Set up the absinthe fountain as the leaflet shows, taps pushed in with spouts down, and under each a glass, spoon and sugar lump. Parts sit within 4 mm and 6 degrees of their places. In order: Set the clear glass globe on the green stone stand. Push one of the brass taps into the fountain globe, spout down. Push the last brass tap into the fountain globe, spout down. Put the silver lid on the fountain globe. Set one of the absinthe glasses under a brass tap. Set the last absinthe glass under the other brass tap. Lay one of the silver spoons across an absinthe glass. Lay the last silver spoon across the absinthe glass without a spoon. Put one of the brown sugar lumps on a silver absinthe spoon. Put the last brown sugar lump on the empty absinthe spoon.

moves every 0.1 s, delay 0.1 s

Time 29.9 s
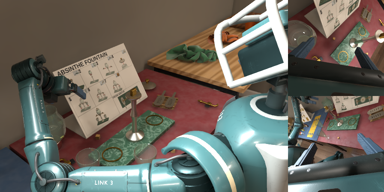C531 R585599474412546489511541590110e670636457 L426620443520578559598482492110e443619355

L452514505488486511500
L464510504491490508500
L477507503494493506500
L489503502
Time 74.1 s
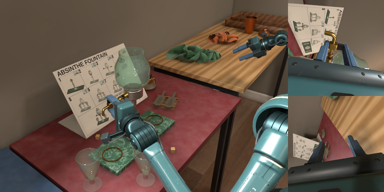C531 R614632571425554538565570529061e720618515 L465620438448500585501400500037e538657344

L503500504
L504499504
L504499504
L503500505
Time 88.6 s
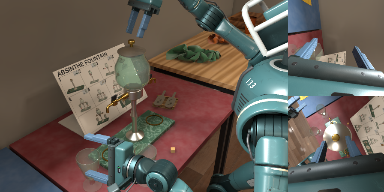C531 R487567463465590474439500580050e557566503 L455627385412513545504406534100e557659325

L490509527470505499500
R500500500 L490508522470507499500
L492507518471508498500
L496506513471510497500
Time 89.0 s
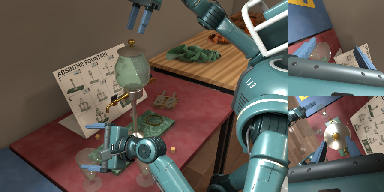C531 R487565464465590474439500580050e558565502 L451631397415533542509431572102e541643321

L501506509472511497500
L506507506473512496500
L511507503473513496500
L516508501475514495500
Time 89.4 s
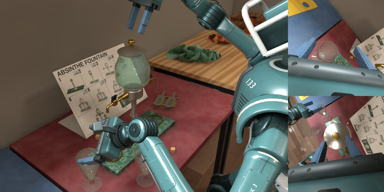C531 R487565463465590474439499580050e558565502 L451634401423553535520467592102e531633323

L518508499478514495500
L515506498484510496500
L511503498490506497500
L506502499495503498500
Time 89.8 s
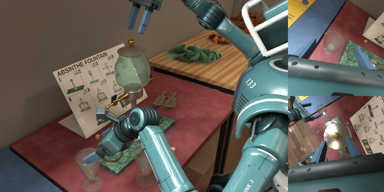C531 R487565463465590474439499580050e558565502 L458637401433568529536496593102e527629324

hold
hold
hold
L497504500
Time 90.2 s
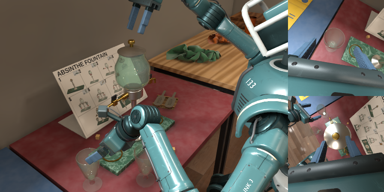C531 R487565463465590474439500580050e558565502 L459637401435571527539500592102e527628324

L494509501
L490515502500501500500
L485519503
L483522505
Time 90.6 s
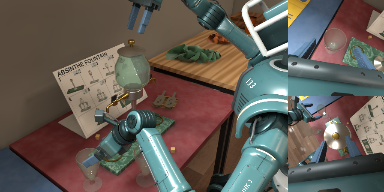C531 R487565464465590474439500580050e558565502 L456642401435571528540500592102e527630325

L483521507
L485517506
L487513505
L492509503
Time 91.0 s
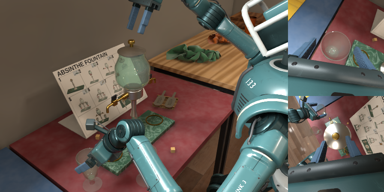C531 R487565464465590474439500580050e558565502 L449651404435571528540500592102e525635329

L496504502
hold
L500500500
L500500499500500500460
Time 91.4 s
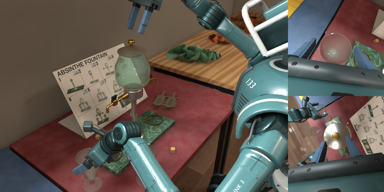C531 R487565464465590474439500580050e558565502 L447653405435571528540500592102e524637331

L500500500500500500460
L500500500500500500460
L500500500500500500460
L500500500500500500460
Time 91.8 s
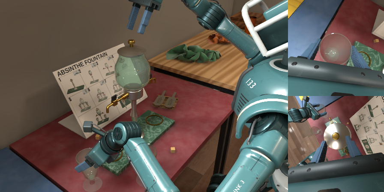C531 R487565464465590474439500580050e558565502 L447653405435571528540500592076e524637331

L500500500500500500490
L500500500500500500490
L500500500500500500490
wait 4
L500497500
L500492500
L502485503
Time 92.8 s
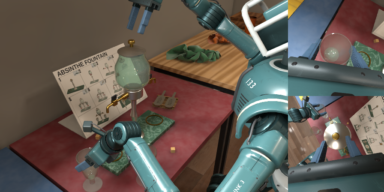C531 R487565463465590474439500580050e558565502 L447652404435571528540500592075e524637331

L507481507500502500500
L516479516500505500500
L525480526500507501500
L533487536500510501500
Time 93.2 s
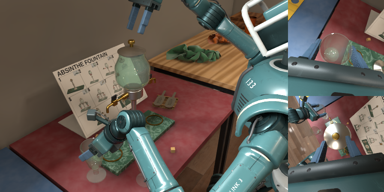C531 R487565463465590474439500580050e558565502 L452644410437571531544500590075e522635332

L537494542500512500500
L530500541500511500500
L519503537500509500500
L504505530500506500500
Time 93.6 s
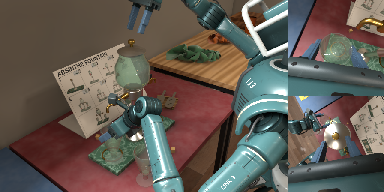C531 R487565464465590474439500580050e558565502 L466642427442571541558500582075e517638340

L491504522
L488503514
L491501507
L496500503
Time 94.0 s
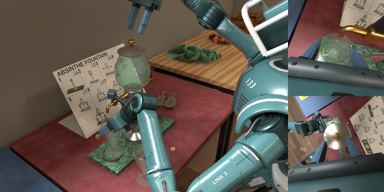C531 R487565464465590474439500580050e558565502 L463644435443571543561501580075e513640348

hold
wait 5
L500499499
hold
hold
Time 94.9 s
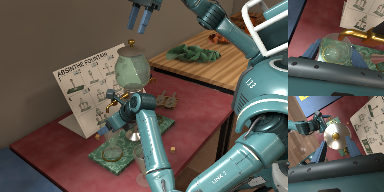C531 R487565464465590474439500580050e558565502 L462644436443571543561500580075e513640349

hold
L500501500
L499502500500501499500
L498505500
L497506500501500500500
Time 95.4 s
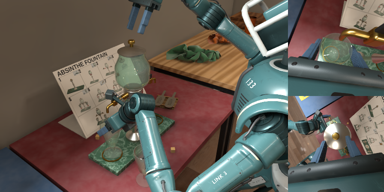C531 R487565464465590474439500580050e558565502 L462645436444571543561500579075e513641349

L499507500
L500505500
L500503501
L500502501500500500526
